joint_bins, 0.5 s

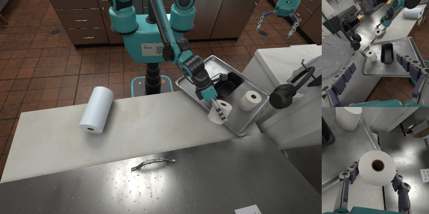R joints -27 50 137 22 48 112, 681 234 100, 47 55 -69, 88 -20 44, 75. L joints 70 25 129 59 105 72, 384 520 275, 69 -52 -50, -66 -74 -14, 116. Torso joints 256. Camera 962 -101 684, -50 10 -86, 14 99 4

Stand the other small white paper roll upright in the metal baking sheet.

116 151 115 142 132 195 154 128 128 128 128 128 128 255 128
